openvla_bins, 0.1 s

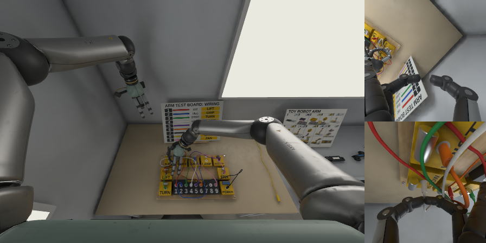R -85 236 765, -57 70 43, 38 69 -61, 0, tips 0 -10 128, 23 103 128, 0 5 130, -23 103 128. L -238 -92 693, 1 65 76, -57 -62 54, 16, tips 0 18 129, 23 -103 129, 0 -16 131, -23 -103 129. Base. Head 0 49. Camera 803, 0 -66 -75

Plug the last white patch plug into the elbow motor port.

128 127 128 128 128 128 40 128 125 128 128 128 128 128 131 127 128 128 128 128 128 128 128 128 128 33 128 128 128 128 128 128 128 128 128 128 128 128 128 128 128 128 128
